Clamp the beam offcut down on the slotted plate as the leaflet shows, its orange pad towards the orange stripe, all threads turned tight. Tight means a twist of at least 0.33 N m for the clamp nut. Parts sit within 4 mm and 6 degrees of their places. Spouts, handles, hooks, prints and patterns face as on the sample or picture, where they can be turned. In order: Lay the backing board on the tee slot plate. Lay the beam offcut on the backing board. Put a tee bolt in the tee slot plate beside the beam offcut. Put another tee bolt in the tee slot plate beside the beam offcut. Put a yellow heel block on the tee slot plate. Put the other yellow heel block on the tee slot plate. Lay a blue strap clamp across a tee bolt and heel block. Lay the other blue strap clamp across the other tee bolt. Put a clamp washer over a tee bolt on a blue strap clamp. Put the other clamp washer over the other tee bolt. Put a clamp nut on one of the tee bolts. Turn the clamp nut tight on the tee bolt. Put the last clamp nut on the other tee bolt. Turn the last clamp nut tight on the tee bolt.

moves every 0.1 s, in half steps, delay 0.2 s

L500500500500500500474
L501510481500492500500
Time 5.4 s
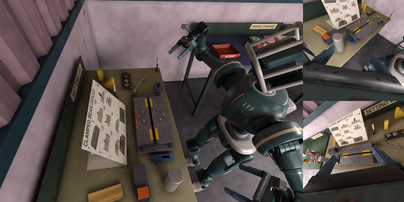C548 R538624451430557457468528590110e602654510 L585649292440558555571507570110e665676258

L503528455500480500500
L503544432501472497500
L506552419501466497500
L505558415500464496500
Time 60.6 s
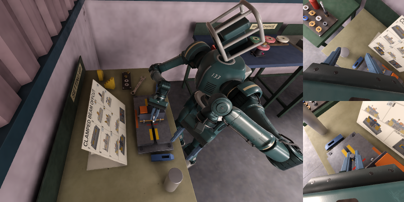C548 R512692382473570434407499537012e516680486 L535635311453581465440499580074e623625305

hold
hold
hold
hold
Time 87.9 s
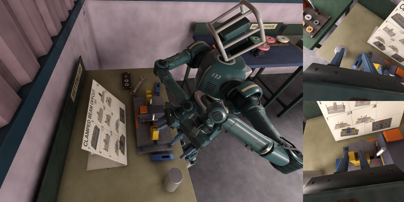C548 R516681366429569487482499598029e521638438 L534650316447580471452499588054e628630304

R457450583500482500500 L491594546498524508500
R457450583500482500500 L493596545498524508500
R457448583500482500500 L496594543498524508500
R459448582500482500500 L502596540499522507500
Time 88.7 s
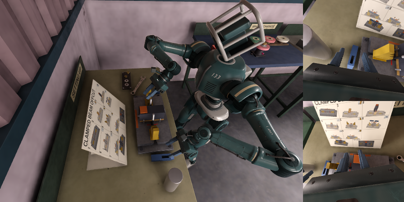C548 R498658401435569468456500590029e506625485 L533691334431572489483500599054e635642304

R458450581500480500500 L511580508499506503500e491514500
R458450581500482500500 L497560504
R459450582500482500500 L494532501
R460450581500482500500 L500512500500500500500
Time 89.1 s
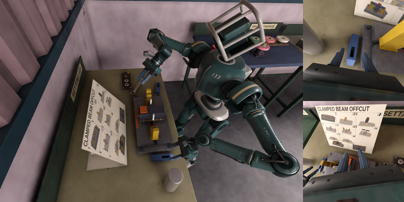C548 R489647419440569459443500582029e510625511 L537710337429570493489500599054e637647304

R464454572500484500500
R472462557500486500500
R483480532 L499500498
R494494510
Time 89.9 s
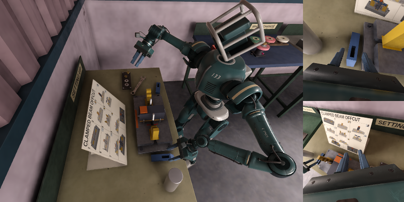C548 R480635438447569450432500573029e521628533 L536712337428569493490500599054e635648304

L483542498
L483544498
L486534499498500501500e486528503
R500500500 L493518499e499522503
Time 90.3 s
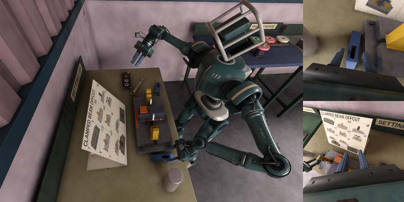C548 R480635438447569450432500573029e521628533 L534718336428570493490500599054e632650304

hold
hold
hold
L500500500500500500460
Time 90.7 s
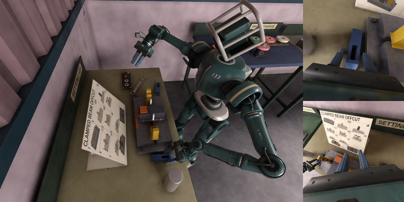C548 R480635438447569450432500573029e521628533 L532722336428569492490500599054e631654305

L500500500500500500460
L500500500500500500460
L500500500500500500460
L500500500500500500464
hold
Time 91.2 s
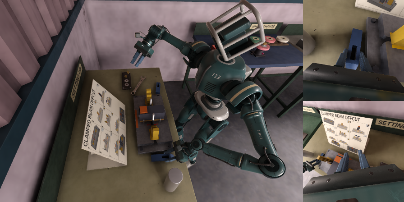C548 R480635438447569450432500573029e521628533 L532722336428569492490500599034e631654305

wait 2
L498474501500502500500
L494446506500504500500
L483416514501508502500
L476400527501514502500
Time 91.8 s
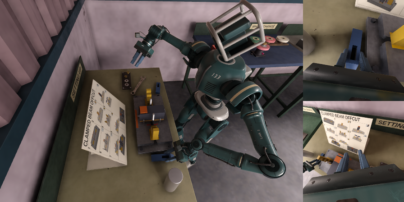C548 R480635438447569451432500573029e521628533 L533720336429570493490500600034e631653305

L468392534499518503500
L467396532499520503500
L467398535501520502500e475464496
L467398536501520502500
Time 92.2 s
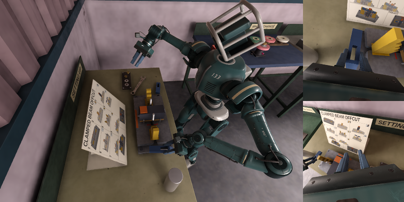C548 R480635438447569451432500573029e521628533 L529704340428570498498500600034e630647304

L468400541498522501500
L465404549499528503500
L467418560501532502500
L471436568501536502500
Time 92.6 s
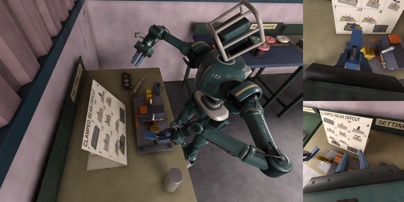C548 R480635438447569451432500573029e521628533 L521679349429570511515500599034e623640303

L478460572501538502500
L483480573501538502500
L488500573501536502500e452496513
L492514573501538502500
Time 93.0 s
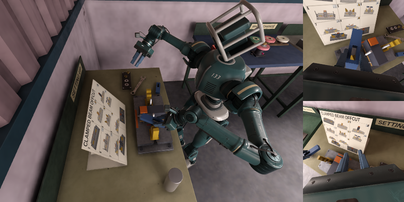C548 R480635438447569451432500573029e521628533 L515666363434570529541500591034e612636305

L495522574501538502500
L495526574501538502500
L495524574503538501500
L497520573503538501500
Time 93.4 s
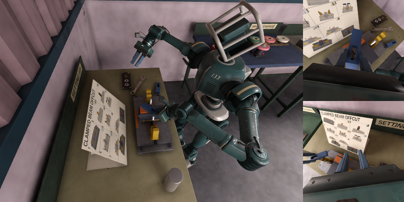C548 R480635438447569450432500573029e521629533 L512667377444570545562500578034e601637308

L496516571501538502500
L496510571501538502500
L494502572500536500500
L491494571501536502500
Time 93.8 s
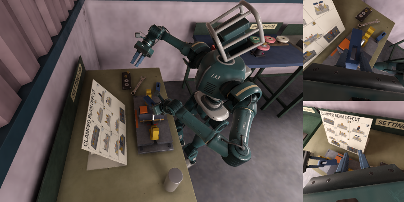C548 R480635438447569451432500573029e521629533 L511673395461569561584500555034e589642313

L490494569503538501500
L490500565503536501500
L492518548501526502500
L496536530501514502500
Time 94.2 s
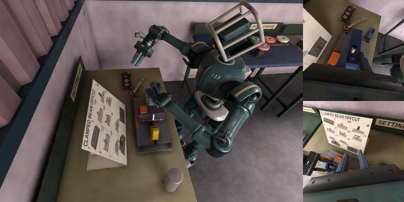C548 R480635438447569451432500573029e521629533 L509673410479569569596500529034e576645322

L500528512503506501500e491512512
hold
hold
hold
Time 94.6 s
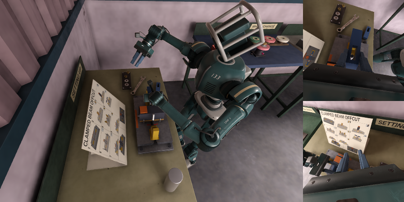C548 R480635438447569451432500573029e521629533 L508679418489569572599500516034e570648329

L499498498
L499502498
L500506500500500500500
L500510500
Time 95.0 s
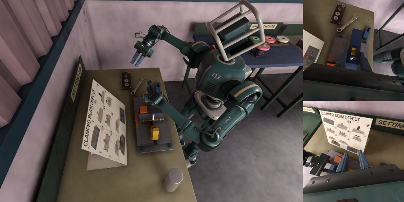C548 R480635438447569451432500573029e521628533 L508679418488569572599500516034e570648329

L500510500
L500508500501500502500
L500508500
L500508500
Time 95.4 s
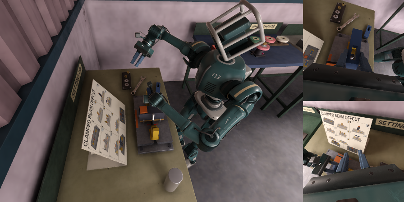C548 R480635438447569450432500573029e521628533 L508681418489569571599500516034e570649329

L500508500
L502508499
L502510499
L500510500
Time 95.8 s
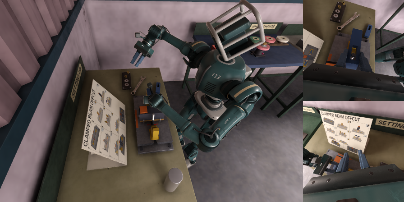C548 R480635438447569450432500573029e521628533 L508683418488569571599501516034e570650329

L500508500
L500506500
L500508500
L500508500
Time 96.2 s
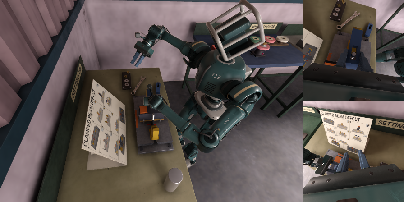C548 R480635438447569450432500573029e521628533 L508686418488569571599500516034e570651329

L500508500
L500508500
L502508499
L502508499
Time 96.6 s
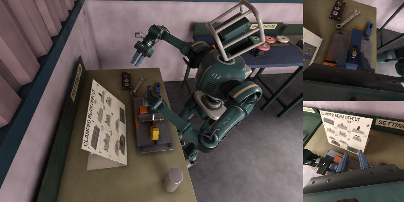C548 R480635438447569450432500573029e521628533 L508688418488569571599501516034e570652329

L500508500
L500506500
hold
hold
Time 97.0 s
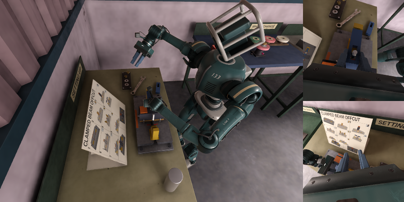C548 R480635438447569450432500573029e521628533 L508690418488569571599501516034e571654329

L500498500
hold
hold
hold
L500500500500500500510
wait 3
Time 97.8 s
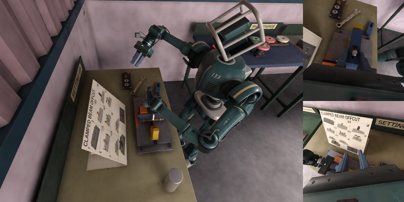C548 R480635438447569450432500573029e521628533 L508690418488569571599501516038e570654329

hold
hold
R495526519500488500525 L502480492
R489556538500476500500 L505458481
R498574554500472500500 L512442464
